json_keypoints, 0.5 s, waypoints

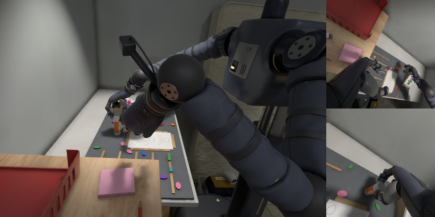R 569 -202 116, 0 1 -100, 98 -20 0, 29, tips 16 27 123, 23 72 125, 7 72 124, -10 40 65, -21 39 59. L 484 191 327, -16 -93 -33, -66 -15 74, 50, tips 15 -15 124, 24 -79 125, 7 -79 125, -10 -40 66, -21 -39 59. Base. Camera 509 637 531, -17 -90 -40, -98 15 9
{"right": {"points": [569.3, -203.1, 236.2, 545.0, -197.4, 116.2, 593.5, -207.3, 116.2], "thumb": [15.8, 27.5, 123.0], "index": [23.1, 72.0, 124.6], "middle": [6.5, 71.9, 124.1], "ring": [-10.0, 40.3, 65.0], "little": [-21.3, 39.1, 58.8]}, "left": {"points": [502.3, 303.0, 366.6, 460.8, 185.9, 353.0, 506.7, 196.2, 301.8], "thumb": [15.1, -14.6, 124.2], "index": [23.7, -79.0, 125.3], "middle": [6.5, -79.1, 125.3], "ring": [-9.6, -39.8, 65.6], "little": [-21.2, -38.9, 59.4]}, "base": [0.0, 0.0, 0.000]}

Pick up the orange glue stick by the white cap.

{"right": {"points": [569.4, -203.2, 231.3, 551.7, -198.9, 111.4, 587.2, -206.2, 111.3], "thumb": [15.4, 32.2, 122.7], "index": [23.6, 65.6, 124.8], "middle": [6.4, 67.1, 124.3], "ring": [-9.9, 40.3, 65.8], "little": [-21.0, 39.1, 59.6]}, "left": {"points": [501.4, 301.8, 346.7, 479.7, 181.1, 370.9, 516.2, 182.9, 311.2], "thumb": [15.2, -14.5, 124.3], "index": [23.8, -79.2, 125.3], "middle": [6.6, -79.3, 125.4], "ring": [-9.7, -39.9, 65.4], "little": [-20.9, -38.7, 59.5]}}
